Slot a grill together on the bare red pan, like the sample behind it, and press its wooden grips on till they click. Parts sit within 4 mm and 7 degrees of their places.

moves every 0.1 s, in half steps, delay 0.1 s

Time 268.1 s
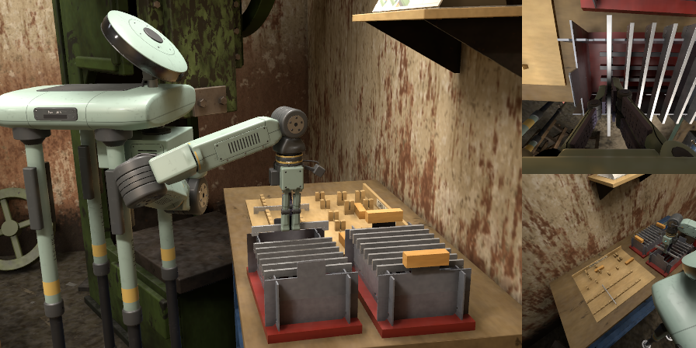C515 R515618569499600500515500401006e434581540

hold
R500500500
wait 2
R500502500
R500504500500500498500
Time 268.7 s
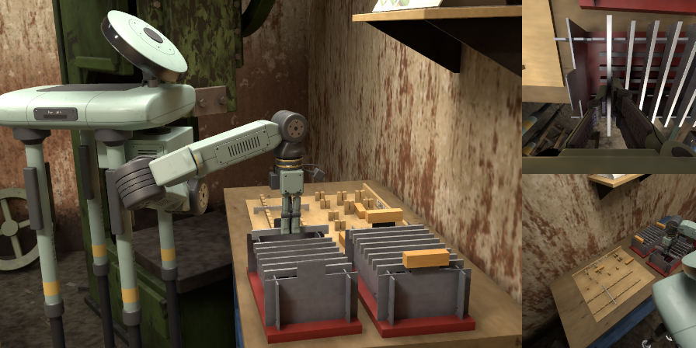C515 R515619569499600500515500401006e434582540

R500506500
R500508500
R500510500
R500508500
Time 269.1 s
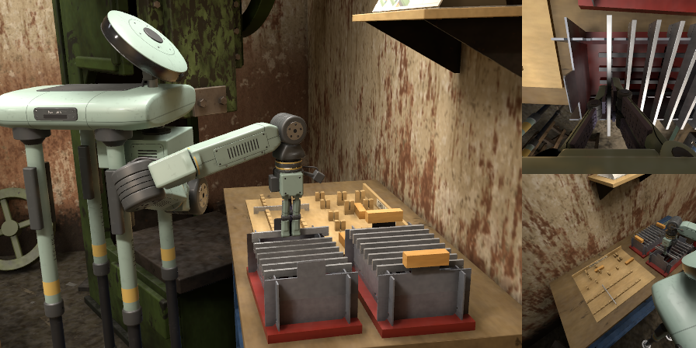C515 R515621569500600500515499401006e433582540

R498508500
R498508500
R500508500
R500508500
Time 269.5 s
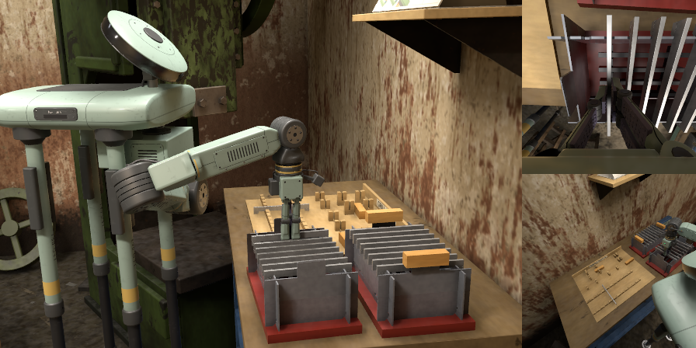C515 R515623569500600500515500401006e433584539

R500508500
R500508500
hold
R500502500
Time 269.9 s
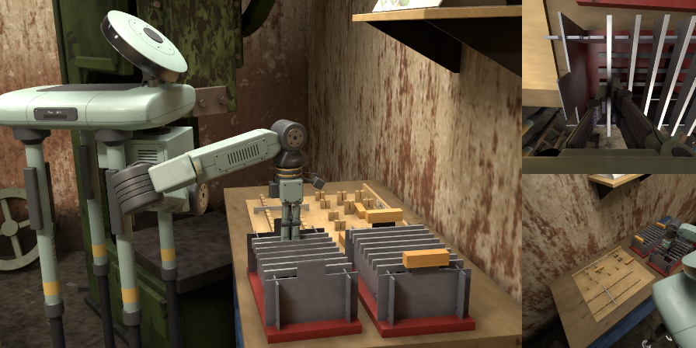C515 R515624569500600499515499401006e433584539

hold
hold
R500500500
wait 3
R500500500500500500510
R500500500500500500509
hold
hold
R500494500
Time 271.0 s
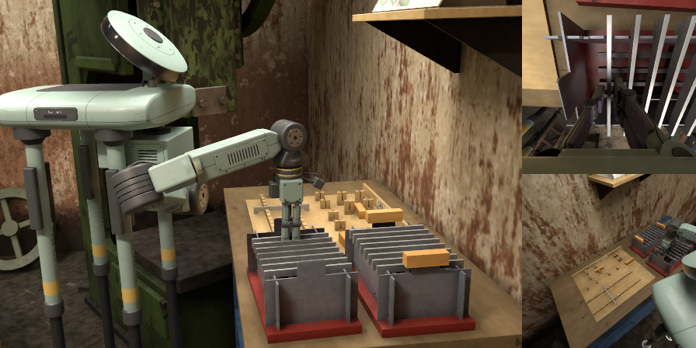C515 R515624569500600499515499401015e433584539

R500478500
R501454504
R500424516
R499418541500500500506
